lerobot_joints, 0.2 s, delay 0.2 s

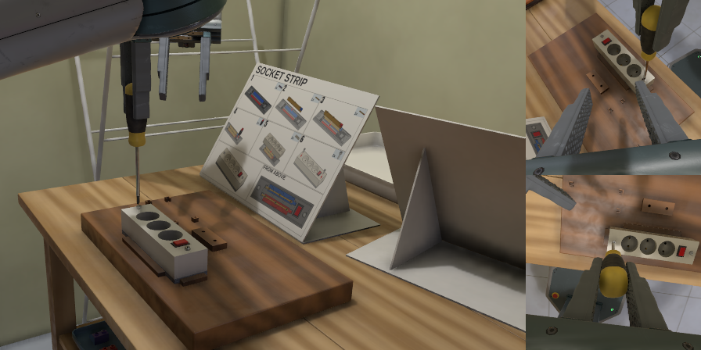R joints 109 23 -84 106 -69 97 -102, 515 -42 252, 0 0 -100, 13 -99 0, 29. L joints 94 28 -74 82 125 -84 -55, 613 18 263, -26 -61 -75, -92 39 0, 56. Torso joints 606. Base. Camera 276 -952 463, 44 84 -32, 89 -45 5
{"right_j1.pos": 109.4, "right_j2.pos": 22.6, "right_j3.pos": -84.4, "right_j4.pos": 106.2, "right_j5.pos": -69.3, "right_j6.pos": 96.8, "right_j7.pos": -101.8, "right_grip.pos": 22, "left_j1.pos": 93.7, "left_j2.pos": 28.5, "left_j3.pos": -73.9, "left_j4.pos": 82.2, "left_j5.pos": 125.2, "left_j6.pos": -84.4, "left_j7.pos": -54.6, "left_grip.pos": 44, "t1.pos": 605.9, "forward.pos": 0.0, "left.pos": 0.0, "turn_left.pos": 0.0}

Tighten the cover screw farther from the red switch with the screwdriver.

{"right_j1.pos": 106.0, "right_j2.pos": 22.2, "right_j3.pos": -80.3, "right_j4.pos": 106.2, "right_j5.pos": -71.2, "right_j6.pos": 100.3, "right_j7.pos": -135.3, "right_grip.pos": 15, "left_j1.pos": 93.5, "left_j2.pos": 28.5, "left_j3.pos": -74.0, "left_j4.pos": 82.3, "left_j5.pos": 125.1, "left_j6.pos": -84.3, "left_j7.pos": -54.6, "left_grip.pos": 44, "t1.pos": 607.5, "forward.pos": 0.0, "left.pos": 0.0, "turn_left.pos": 0.0}
